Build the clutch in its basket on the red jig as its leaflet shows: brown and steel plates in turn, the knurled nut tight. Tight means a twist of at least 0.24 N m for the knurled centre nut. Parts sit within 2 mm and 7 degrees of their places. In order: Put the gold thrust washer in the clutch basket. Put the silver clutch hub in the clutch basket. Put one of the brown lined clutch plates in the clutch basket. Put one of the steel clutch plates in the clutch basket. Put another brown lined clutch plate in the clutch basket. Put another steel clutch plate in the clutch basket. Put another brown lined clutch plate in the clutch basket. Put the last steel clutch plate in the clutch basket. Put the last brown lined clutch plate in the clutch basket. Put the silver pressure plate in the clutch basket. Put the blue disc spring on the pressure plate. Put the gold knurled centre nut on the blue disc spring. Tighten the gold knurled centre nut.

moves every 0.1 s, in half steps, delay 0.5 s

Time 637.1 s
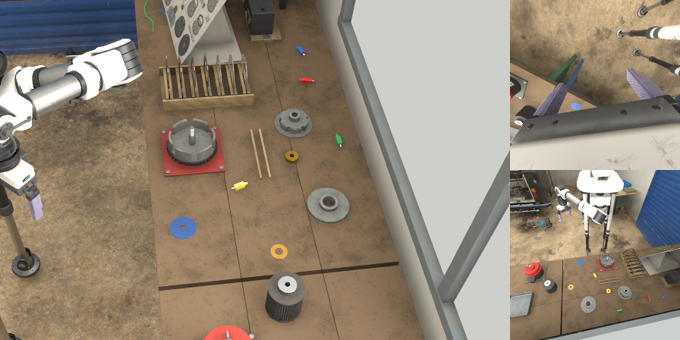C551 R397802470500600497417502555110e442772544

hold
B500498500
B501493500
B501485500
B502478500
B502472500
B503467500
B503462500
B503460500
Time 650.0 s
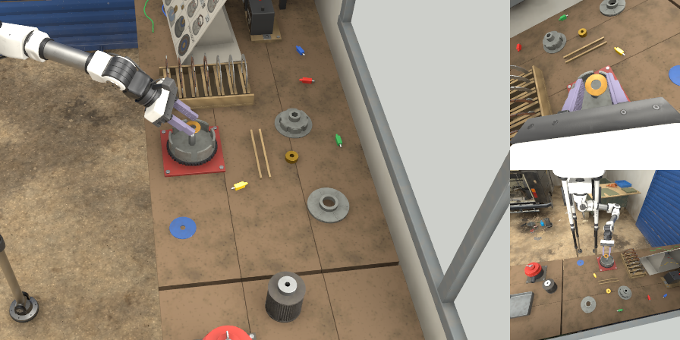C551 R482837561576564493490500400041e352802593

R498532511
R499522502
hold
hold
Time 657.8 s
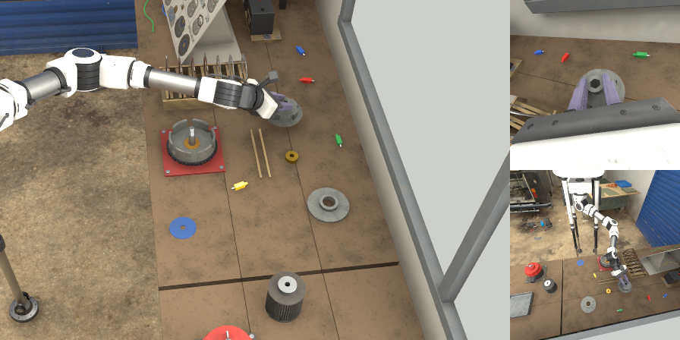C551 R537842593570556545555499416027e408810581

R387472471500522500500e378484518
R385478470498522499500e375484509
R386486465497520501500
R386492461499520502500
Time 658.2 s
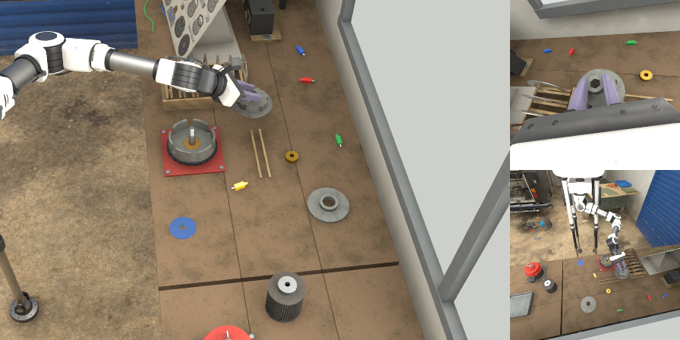C551 R518833589575556536544499410027e390809589

R394500454500518500500
R406508450498516499500e398498476
R435514450498512499500
R462516457
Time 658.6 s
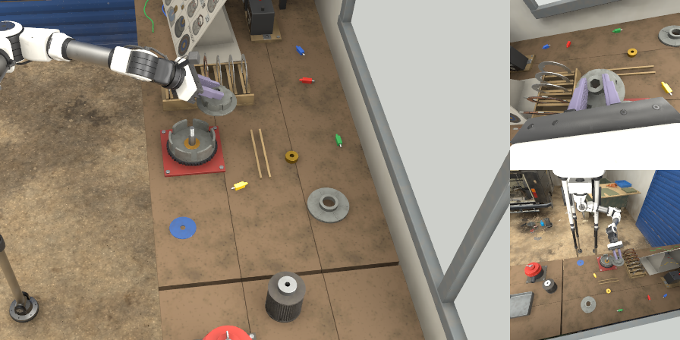C551 R494828583579556524530499405027e365806593

R485510473500504500500
hold
hold
hold
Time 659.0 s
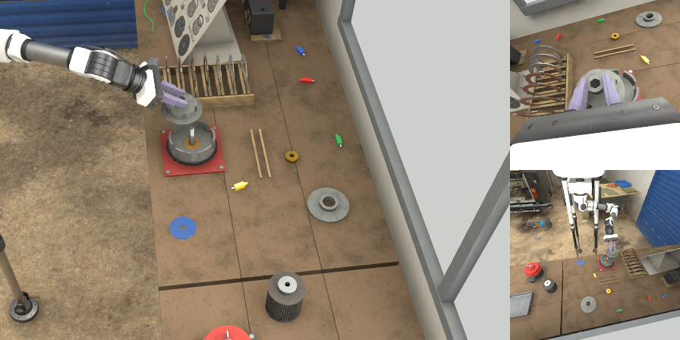C551 R473829573581556515518499402027e341805590

R522502493
R543506486500498500500
R555508484
R551508486e561512510
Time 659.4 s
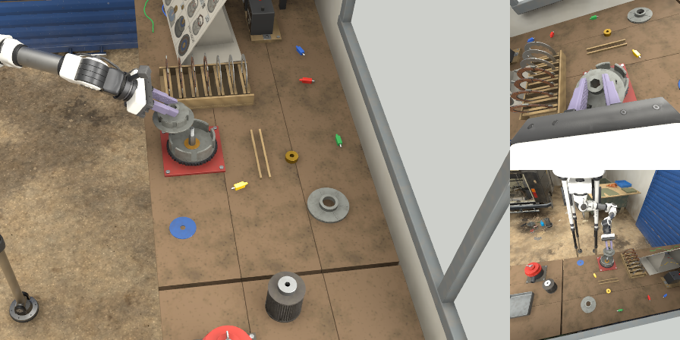C551 R470831569582556513516499401027e337807588

R533514491e538512504
R513526495e515518496
R502532497e498524492
R498534499e494522491
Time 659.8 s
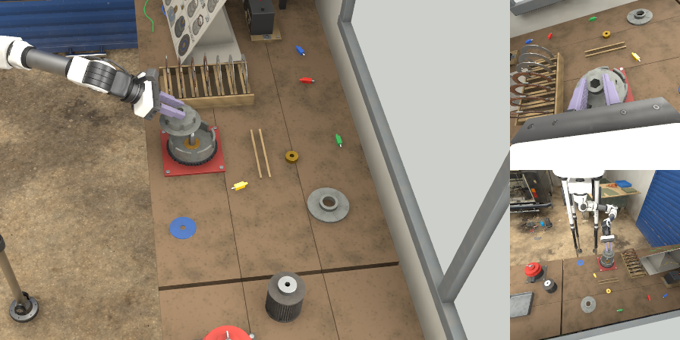C551 R476832567581557513517499401027e342809589

R500534500e494522491
R498534499e497520491
R498534499
R498534499
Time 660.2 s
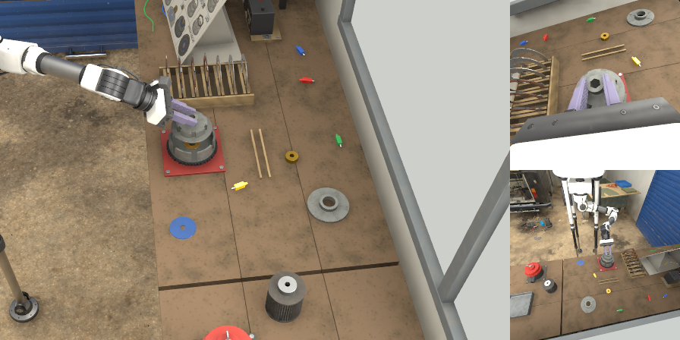C551 R482837565581557513517499401027e351813589

R498528499
R498520499
R498510499
hold
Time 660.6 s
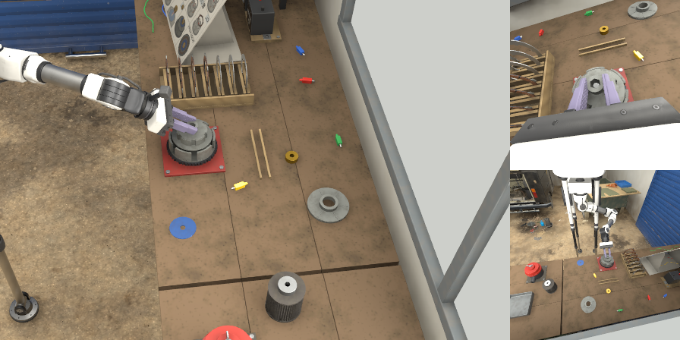C551 R482843566581556513517499401027e350817588

hold
hold
R498500499500500500515
hold
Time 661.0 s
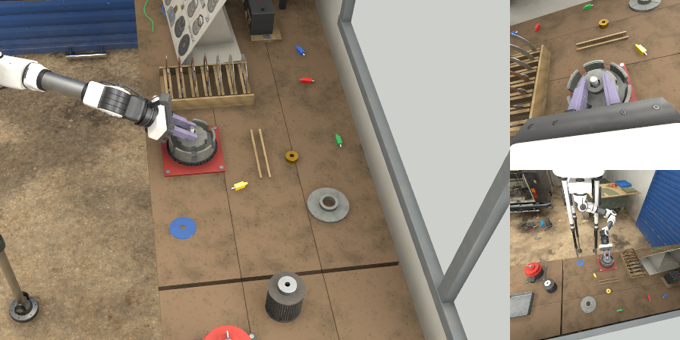C551 R482849566582556513517499401027e349821586

hold
hold
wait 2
R500470500500494500500
R499440502500486500478e519482511
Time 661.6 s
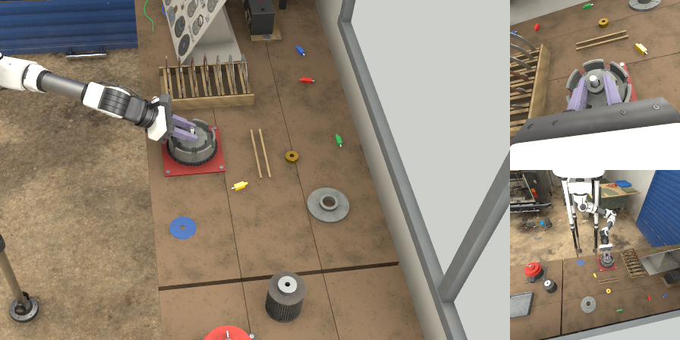C551 R482849565582556513517499401042e349821586

R493424510502468501500e538490512
R487422523502448501500e560504507
R480436532500434500500e578512503
R475454544500428500500e584500504
R470470555502424501500e586464516
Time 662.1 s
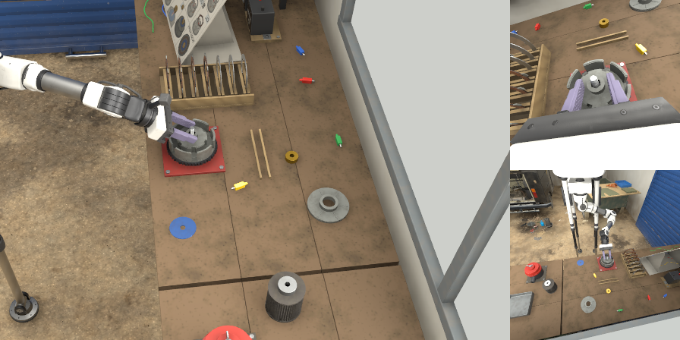C551 R482847566581556515519499402042e349821586

R469482563502424501500e583426523
R466490567503424499500e573412524
R465498568502426501500e566414516
R469504563502434501500e559430506
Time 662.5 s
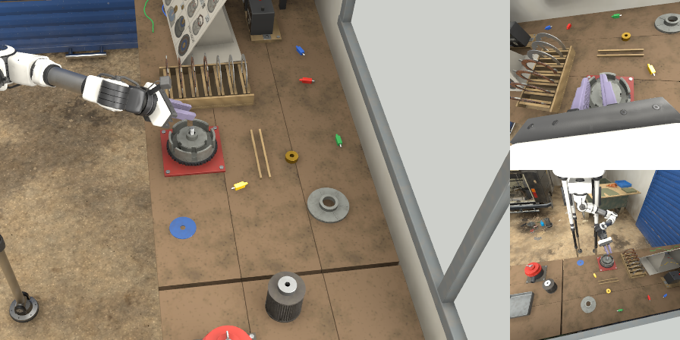C551 R479832569572557540549499413020e360820588

R473510561502440501500e548430504
R470518565502442501500e545412502
R471522567500442500500e543410498
R475526558500456500500e529438496
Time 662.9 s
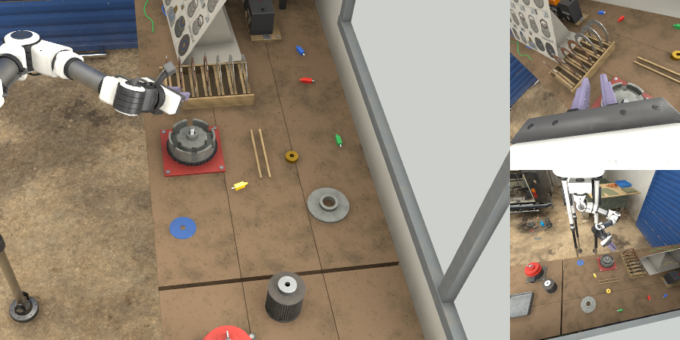C551 R472828582541557571587499450020e376809592

R483528542500472500500e517468497
R491520523e506490499
Re501498498
hold
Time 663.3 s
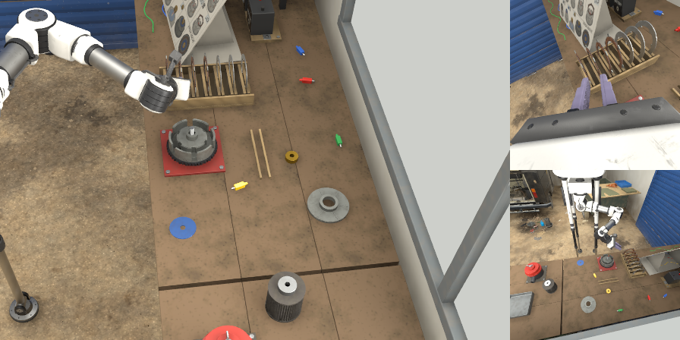C551 R466830595506557582600500493020e386792593

hold
R499516504500500500494
R496532509501498498500
R494538515
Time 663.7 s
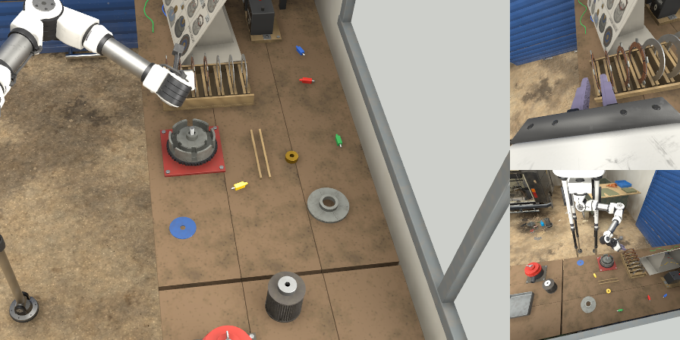C551 R463835604487557581599500516020e391783592

R495534518
R495530518
R496526517e526412491
R499514512e528408490
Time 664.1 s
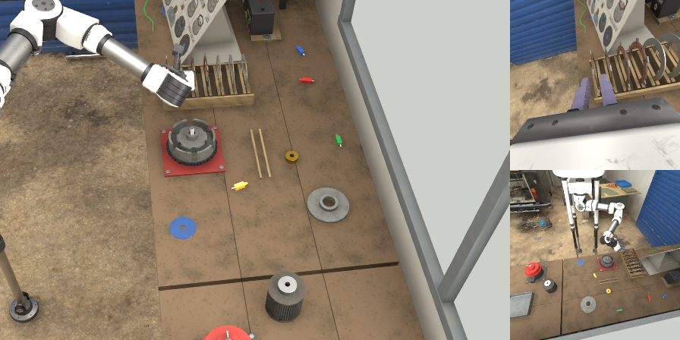C551 R463837604487557581599500516020e391784592

Re515456493
R499506497496500499486
R500500500498500499500
hold
